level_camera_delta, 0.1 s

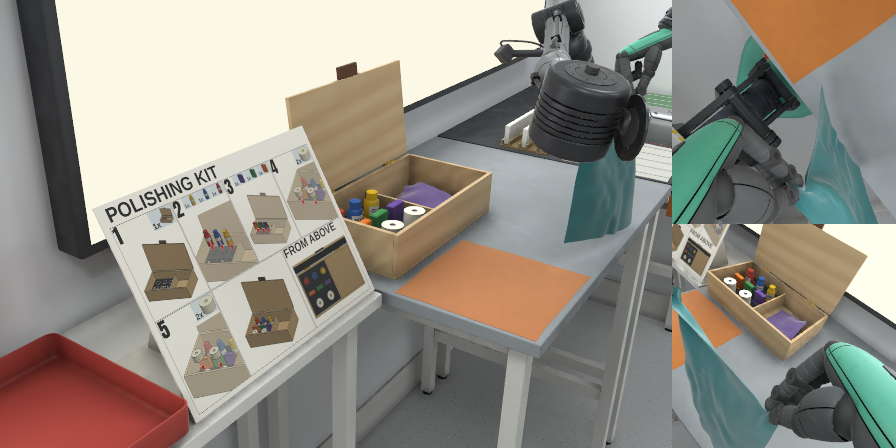R 568 382 1399, -8 94 -33, -98 -1 21, 0, tips 15 44 125, 24 50 125, 6 51 127, -10 43 56, -22 42 51. L 439 384 1220, 63 50 60, 7 -80 60, 0, tips 15 -42 124, 24 -49 125, 6 -49 126, -10 -43 56, -22 -42 51. Base. Camera 1439, 0 42 91, 100 0 0

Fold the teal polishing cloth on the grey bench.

R488512509500504500500t501512496i498493498m499493497r500500500l500500500 L488512509500500500500t501490497i498505498m500504498r500500500l500500500 B500500500
